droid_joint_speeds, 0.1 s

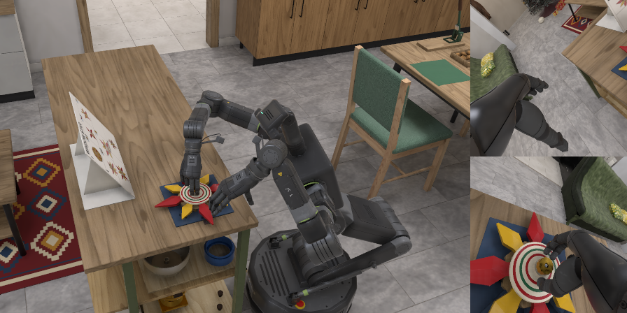R joints 124 34 -81 103 107 -66 -5, 518 -13 846, 0 0 -100, 24 97 0, 42, tips 13 18 124, 25 77 125, 6 75 125, -10 41 61, -21 40 55. L joints 164 60 -82 95 100 -110 37, 459 328 1083, 0 0 -100, -100 0 0, 96, tips 15 12 123, 21 -106 124, 4 -106 125, -13 -107 122, -28 -104 102. Torso joints 65. Base. Camera 719 1315 2103, -20 -75 -63, -98 21 5

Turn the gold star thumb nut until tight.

[0.00, 0.00, 0.00, 0.00, 0.00, 0.00, 0.00, 0.57, 0.000, 0.000, 0.000, 0.000, 0.000, 0.000, 0.000, 0.000, 0.000, 0.000, -0.004, 0.014, 0.000, 0.000, 0.000, 0.00, 0.00, 0.00, 0.00, 0.00, 0.00, 0.00, 0.00, 0.000, 0.000, 0.000, 0.000, 0.000, 0.000, 0.000, 0.000, 0.000, 0.000, 0.000, 0.000, 0.000, 0.000, 0.000, 0.000, 0.000, 0.000, 0.00]
